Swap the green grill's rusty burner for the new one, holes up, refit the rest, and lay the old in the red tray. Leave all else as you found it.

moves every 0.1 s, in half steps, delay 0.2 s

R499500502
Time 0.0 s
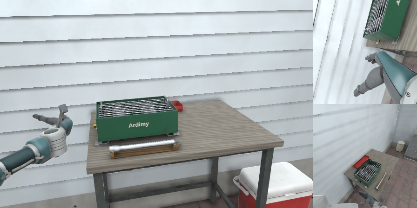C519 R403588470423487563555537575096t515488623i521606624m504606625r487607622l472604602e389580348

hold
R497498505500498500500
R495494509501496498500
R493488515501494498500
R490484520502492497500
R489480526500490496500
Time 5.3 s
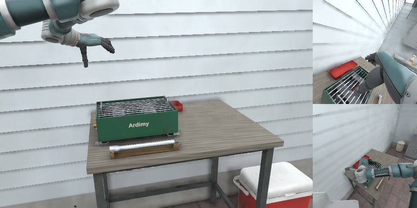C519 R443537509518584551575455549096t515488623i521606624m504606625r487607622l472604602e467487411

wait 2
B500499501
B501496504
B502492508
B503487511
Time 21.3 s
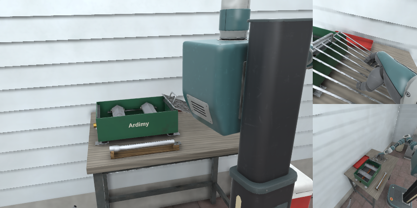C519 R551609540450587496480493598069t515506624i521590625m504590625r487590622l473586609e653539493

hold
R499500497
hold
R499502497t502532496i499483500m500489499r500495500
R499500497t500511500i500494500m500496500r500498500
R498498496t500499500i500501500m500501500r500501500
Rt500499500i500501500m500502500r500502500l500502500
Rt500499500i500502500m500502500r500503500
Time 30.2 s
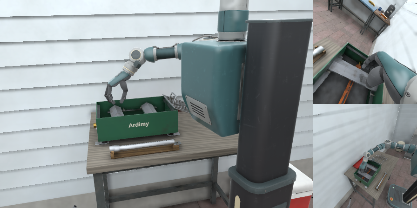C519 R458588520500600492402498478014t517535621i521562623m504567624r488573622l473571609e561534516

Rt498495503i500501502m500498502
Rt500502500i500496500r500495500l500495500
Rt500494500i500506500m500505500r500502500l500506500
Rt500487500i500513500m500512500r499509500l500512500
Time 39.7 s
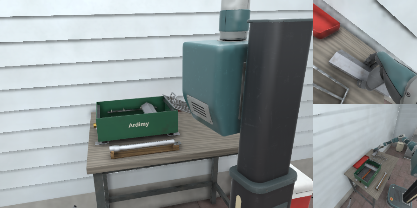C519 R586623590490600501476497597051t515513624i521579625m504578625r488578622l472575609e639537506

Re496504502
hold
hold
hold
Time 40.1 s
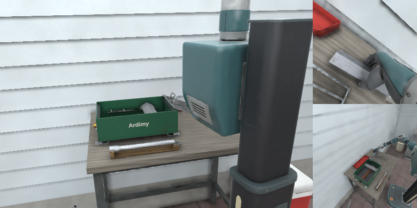C519 R586624590490600501476497597051t515513624i521579625m504578625r488578622l472575609e638537506

R499500497t500511499i500495500m500496499r500499500
R500498496t500499500i500499500m500499500r500499500
Ri500501500m500501500r500501500l500501500
R499498495t500499500i500502500m500502500r500502500l500502500
Rt500499500i500503500m500503500r500503500l500503500
Rt500498500i500503500m500503500r500503500l500504500
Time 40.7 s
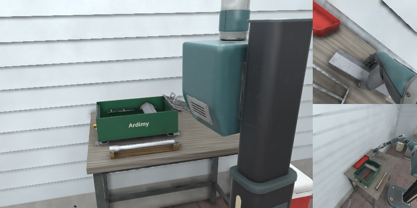C519 R586624590490600501476497597054t515511624i521580626m504580625r488579622l472575609e638537506

Rt500496500i500504500m500505500r500506500l500509500
Rt500497500l500510500
R499498497t500499500r500503500
hold
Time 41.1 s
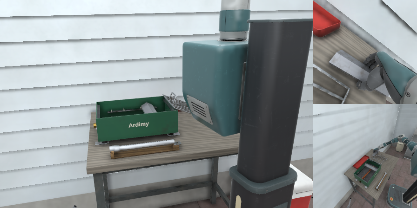C519 R586624590490600501476497597062t515508624i521584626m504585625r488585622l472585609e638537506

R499496497t500497500i500503500m500503500r500503500l500503500
R498488496t500498500
R498476496
R498462496
R494452494502498501500
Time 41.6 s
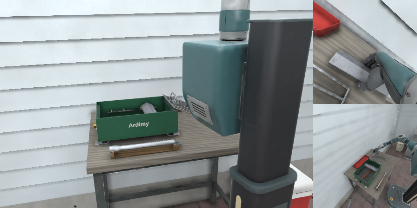C519 R586623590490600501476497597067t515506624i521587626m504588625r488588622l472590609e639537506

R482446487500492500500
R469444478500486500500
R451446465500478500500e506478494
R437452454501472498500e502476497
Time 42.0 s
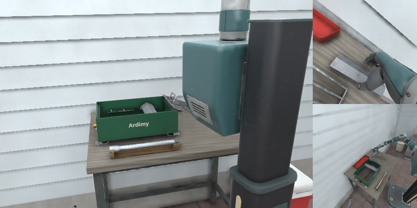C519 R584613588490600501473496596067t515506624i521588626m504588625r488589622l472590609e642533504

R425456447500466500500
R419460444498462499500
R419458444498462499500
R418458443500462500500
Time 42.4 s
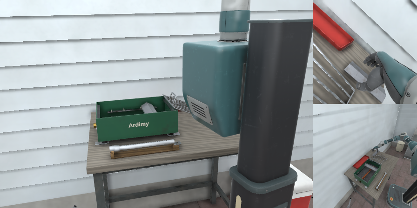C519 R571604580490600500454496589067t515506624i521588626m504588625r488589622l472590609e642529503

R419458441500462500500
R419460441500462500500e477482514
R418460443498462499500
R417458444498462499500
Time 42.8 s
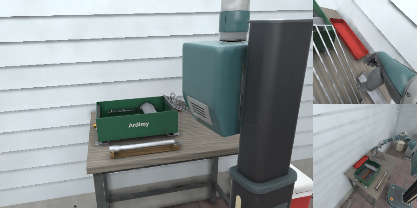C519 R554596568492600497432496573067t515506624i521588626m504588625r488589622l472590609e638527505

R418460443498462499500
R419458441500462500500
R419458441500462500500e456488522
R418458443500462500500e450488524
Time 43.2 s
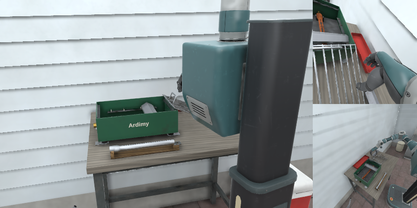C519 R538588557494600495415497552067t515506624i521588626m504588625r488589622l472590609e631524510

R418460443500462500500e446488523
R418466443497462501500e444490522
R418478443499462502500
R419496444500462500500
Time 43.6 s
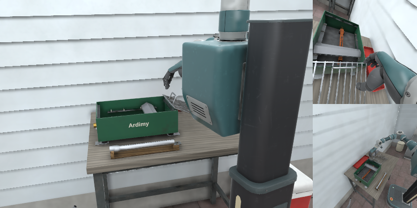C519 R521580546496600494404498527067t515506624i521588626m504588625r488589622l472590609e620521514

R424520444500462500500
R431538448498464499500
R440552456500466500500
R449556462500468500500e441540513
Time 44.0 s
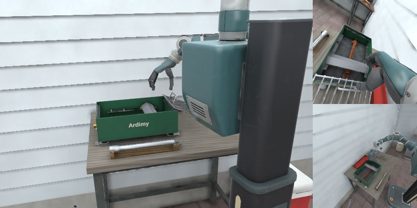C519 R505580535498600492400498500067t515506624i521588626m504588625r488589622l472590609e606525519

R461550472500476500500e453534509
R475536480500484500500e467524504
R487518490502492501500
R497506493
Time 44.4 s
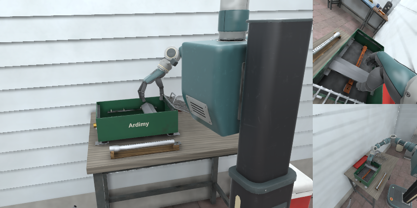C519 R496591528500600492402499480067t515506624i521588626m504588625r488589622l472590609e596531521

R499496497
R499500497500500500500
hold
hold
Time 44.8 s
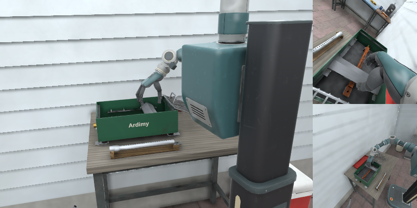C519 R495592528500600492402498478067t515506624i521588626m504588625r488589622l472590609e596532521

R499506497
R499516497
R499528497
R499536497
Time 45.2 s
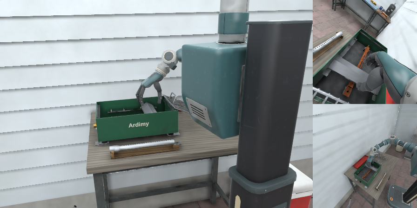C519 R495593528500600492403498478067t515506624i521588626m504588625r488589622l472590609e596533521

R499540497
R499540497500500500500
R499534497
R499526497
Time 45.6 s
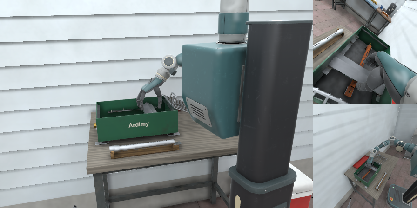C519 R495601528500600492403498478067t515506624i521588626m504588625r488589622l472590609e595537521

R499516497500500500500
R499510497
Re497500501
hold
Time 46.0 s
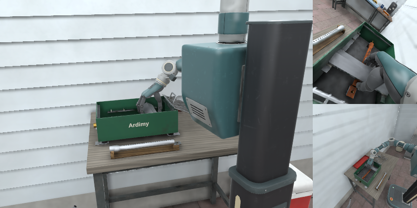C519 R495606528500600492403498478067t515506624i521588626m504588625r488589622l472590609e595540521

hold
R499498497t500503500i500499500m500497500r500498500l500498500
Rt500505500i500496500m500495500r500496500l500496500
Rm500495500r500496500l500496500
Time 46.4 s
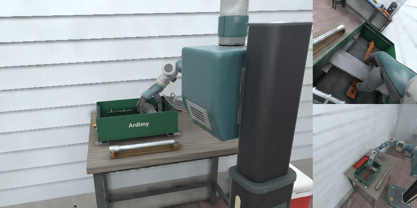C519 R495606528500600492403498478067t515506624i521588626m504588625r488589622l472590609e594539521

Rt500504500i500496500m500495500r500495500l500495500
Rt500504500i500496500m500495500r500495500l500495500
Rt500504500i500496500m500495500r500495500l500495500
Rt500504500i500495500m500499500r500495500l500495500
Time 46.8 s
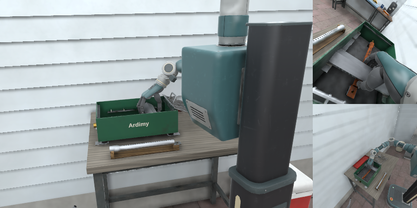C519 R495606528500600492403498478057t515511624i521583626m504582626r488583622l473584609e594539521

Rt500499500i500495500r500495500l500495500
Rt500503500i500499500m500498500r500495500l500497500
Rt501512499i500496499m500496499r500499500
Rt501521497i500492499m500494499r500498499
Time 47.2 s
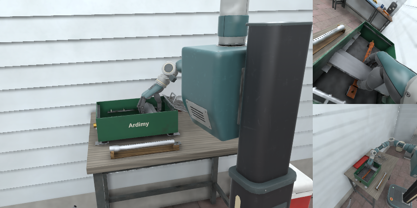C519 R495606528500600492403498478054t515511625i521580626m504580626r488579622l473577609e594539521

Rt502522497i500491499r500497499
Rt501522497i500489499m500493499r500497499l500498500
Rm500492499
hold
Rm500492498
hold
R499498497
R499490497
R499480497
R498464499
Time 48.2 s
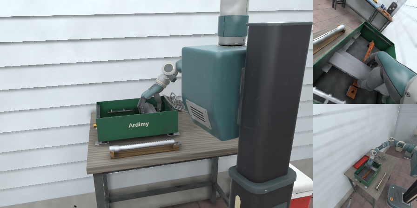C519 R495606528500600492403498478051t515513625i521579626m504579625r487579621l473576609e594539521

R498450499
R498438499
R499438497e501466498
R499446497e501470498
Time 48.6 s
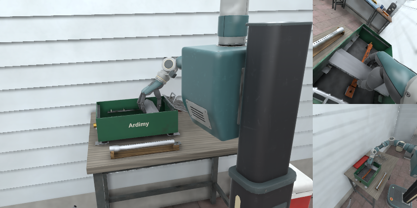C519 R495599528500600492403498478051t515513625i521579626m504579625r487579621l473575609e596535521

R498460496
R498478496
R499492497
hold
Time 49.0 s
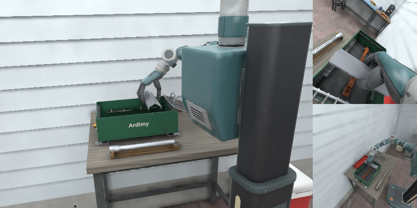C519 R495589528500600492403498478051t515513625i521579626m504579625r487579621l473575609e596531521

hold
R508488510500506500500
R521478522500514500500
R536464541500524500500t500522496
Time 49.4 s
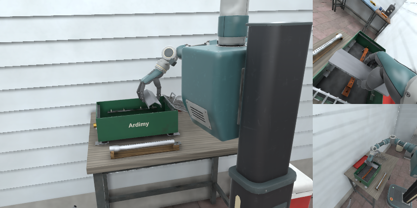C519 R495588528500600492402498479051t515513625i521579626m504579625r487579621l473575609e596530521

R549456554500530500500
R558452566501536498500e552470487
R564456572501538498500e552468485
R568466577501540498500
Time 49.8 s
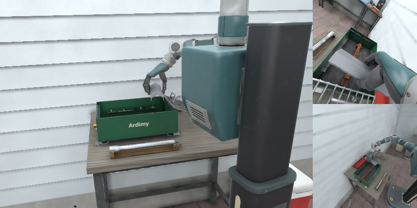C519 R505580539498600492400498499051t515513625i521579626m504579625r487579621l473575609e606526519

R571480579501540498500
R575490581501540498500
R574498583500540500500e535498489
R573506580500540500500e530500490
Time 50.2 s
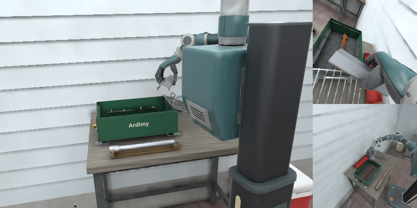C519 R520576556497600492404499527051t515513625i521579626m504579625r487579621l473575609e616523516

R570516578501540498500e524504491
R567530574501538498500t499522496e520512494
R567544571501538498500e513516498
R565556570501540498500e507516500
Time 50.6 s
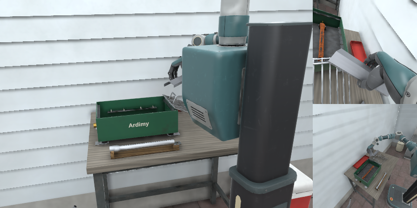C519 R534579572495600493415499552051t515513625i521579626m504579625r487579621l473575609e622523514

R562558568501540498500
R561560565501540498500
R561560565501540498500
R563560566501540498500
